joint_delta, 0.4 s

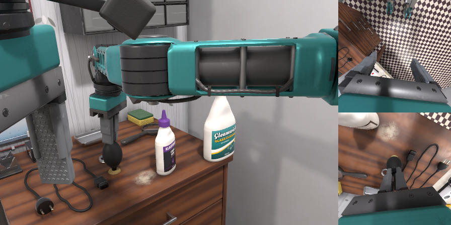R joints 89 0 96 63 92 81 131, 522 -502 105, 9 -2 -100, 26 97 0, 12. L joints 112 14 -89 89 112 -96 77, 410 -3 292, 0 0 -100, 0 100 0, 94. Torso joints 159. Camera 282 149 426, 12 -93 -36, -99 -11 -4

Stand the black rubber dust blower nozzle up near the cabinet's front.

R519489490521490518482496
